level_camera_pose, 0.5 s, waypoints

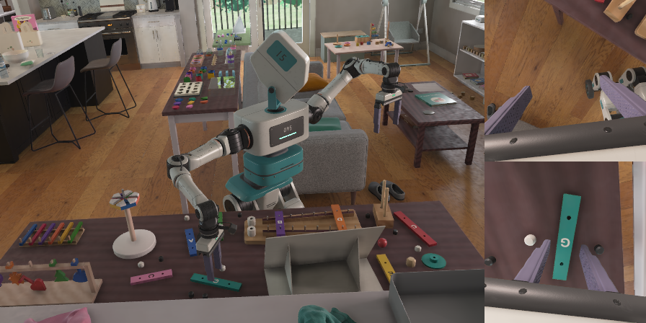R -171 1033 1199, 0 100 0, -36 0 -93, 55. L 606 781 1830, 0 100 0, -80 0 -60, 128. Base. Camera 1830, -3 45 89, 100 7 0
R457758550500600500464500407055 L652695708500600500420500440128 B500500500

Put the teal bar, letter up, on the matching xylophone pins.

R457769550500600500464500407055
